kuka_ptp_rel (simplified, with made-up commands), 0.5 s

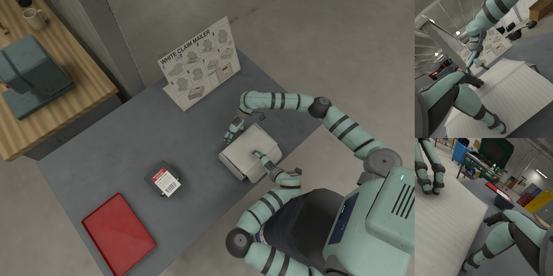R joints 80 48 -60 62 141 -78 -25, 619 -135 869, -17 15 -97, 32 94 9, 81, tips 13 -11 103, 18 88 104, 4 90 105. L joints 93 29 -83 120 52 -99 135, 457 -95 886, 25 -25 -93, -92 25 -31, 81, tips 13 11 103, 18 -89 104, 4 -90 105. Torso joints 175. Base. Camera 519 275 1887, 19 -31 -93, -84 -54 0

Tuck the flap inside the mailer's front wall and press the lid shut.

R: PTP_REL {A1 0.02, A2 0.05, A3 0.00, A4 0.08, A5 0.00, A6 0.01, A7 0.04}
L: PTP_REL {A1 -5.21, A2 -2.44, A3 -6.62, A4 1.25, A5 -18.49, A6 -7.16, A7 6.52}
L: GRIP(80.5)
L: SET_middle({middle_x 0.2, middle_y 1.0, middle_z 0.6})
